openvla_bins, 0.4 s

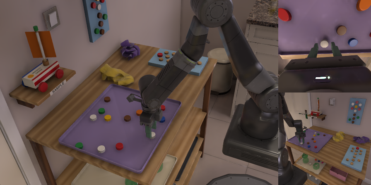R 51 157 1220, 6 79 61, 40 -58 71, 44. Base. Camera 1750, -6 -79 -61

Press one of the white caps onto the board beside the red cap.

129 138 136 128 128 128 102 128 128 128
